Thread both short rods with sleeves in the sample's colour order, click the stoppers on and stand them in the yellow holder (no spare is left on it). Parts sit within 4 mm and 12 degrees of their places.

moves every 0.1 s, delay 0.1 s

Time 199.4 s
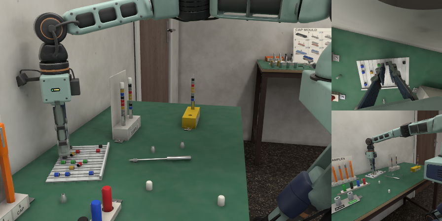C517 R438575423501600500472501596014e518488453

hold
hold
hold
hold
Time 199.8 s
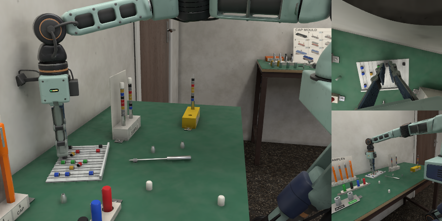C517 R437575423500600500472500596014e518488452

R500501500500504500500
R500502500500508500500
R500505500500506500500
R500508500
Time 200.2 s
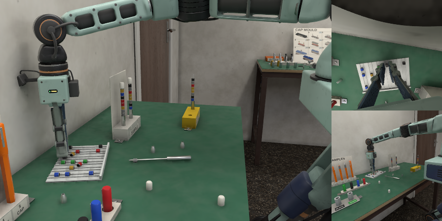C517 R437576423500600500479500598014e518488452

R500508500
R500506500
hold
hold
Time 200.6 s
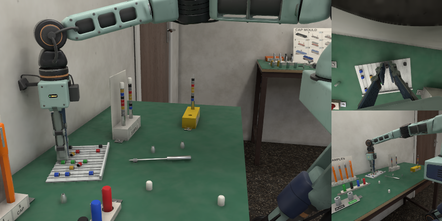C517 R437578423500600500480500598014e517489452

R500502500500500500493
R500502500500500500493
R500502501500500500493
R500502501500500500495
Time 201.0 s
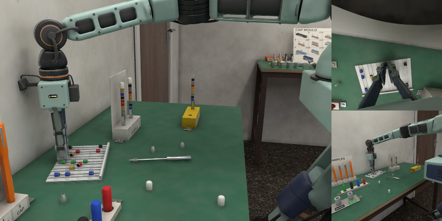C517 R437578423500600500480500598009e517489452

hold
hold
R500501501
R500494501
R503487500
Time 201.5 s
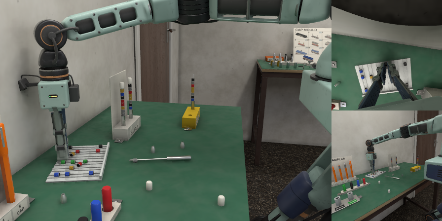C517 R437578423500600500480500598008e517489452

R517487498500502500500e510490518
R533493497500503500500
R544498496499504500500
R548499495499504499500
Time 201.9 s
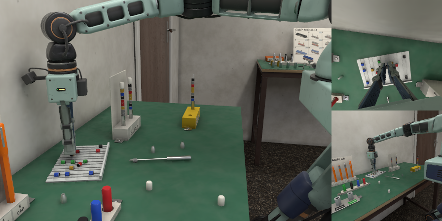C517 R444574423499600501482499598008e522485460

R550501495499504498500
R549503496500504498500
R537508497500504499500
R525513498
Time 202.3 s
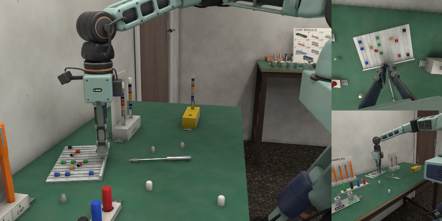C517 R465574420499600500488499599008e532477472

R513510498
R505505499
R501502500
hold
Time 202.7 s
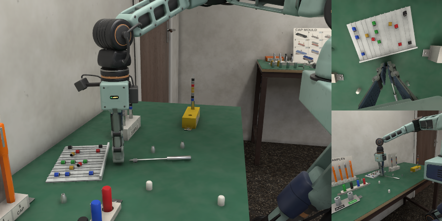C517 R472578420500600500490500600008e534477474

R500500500
hold
hold
R506502501
R512504501e506502507
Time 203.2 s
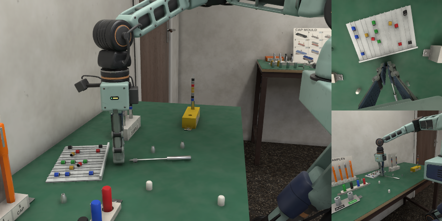C517 R472578420500600500490500600008e534477474

R514503502
R513501501
R512501502500501499500
R511501501
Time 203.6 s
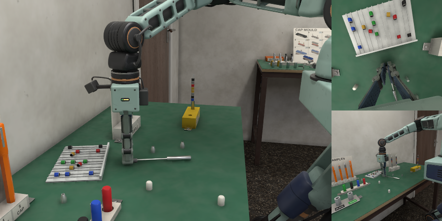C517 R478579420499600500490500600008e537477477

R508501500
R505500500500500500510
R502500501500500500506
hold
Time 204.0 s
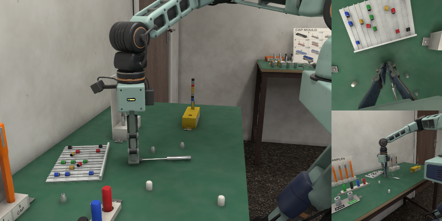C517 R481579421500600500491500600012e538476478

hold
hold
hold
R500493500
R499486500500501500500
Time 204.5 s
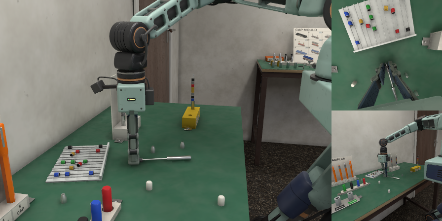C517 R481579421500600500491500600014e538476478

R497487500500510500500
R492492501500522500500
R479496503500532500500e491503492
R467498505500539500500
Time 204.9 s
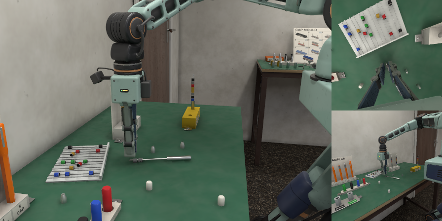C517 R478574421500600500513500599014e539472477

R463500505499543500500
R464500505500544501500
R465500506501544501500
R465500505500543501500
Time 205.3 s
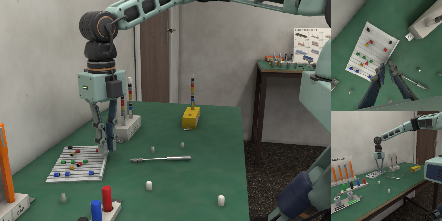C517 R462574423501600500570499571014e532475471

R465500505500544501500
R466500505501542501500
R468501504501538501500
R472502504500532502500
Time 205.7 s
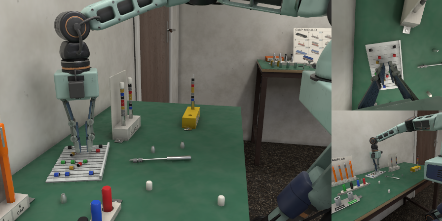C517 R449574425501600500598499522014e524477461

R483502503500522502500
R492502501500514501500
R497502500501507501500
hold
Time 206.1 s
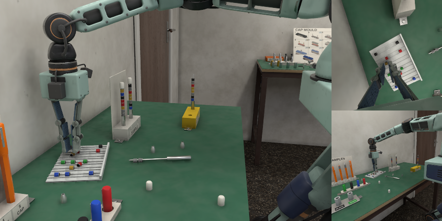C517 R441575427500600500599499484014e520480456

R500500500500500500500
hold
hold
hold
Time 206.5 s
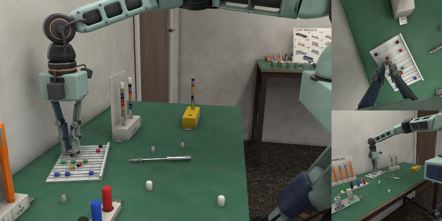C517 R441575427500600500599500483014e520481455

hold
R500505500
R501509500
R501509500
R500506501500500500486
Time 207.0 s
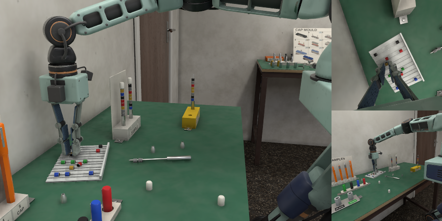C517 R441577426500600500599500483014e520482455

hold
hold
hold
hold
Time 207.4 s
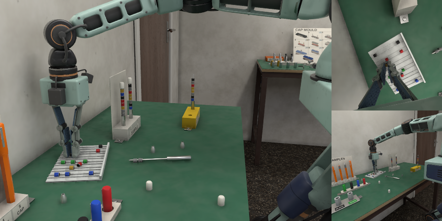C517 R441578427500600500599500483009e520482455

hold
R500501500
R500494500
R500487500500499500500
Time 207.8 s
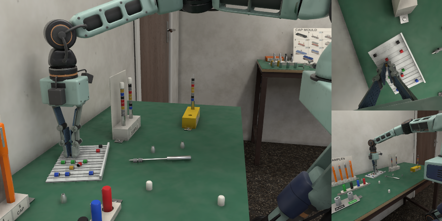C517 R441578427500600500599500483008e520482455

R502487500500491500500e503497505
R506494499500481500500
R514499497500471500500
R523499495500464500500
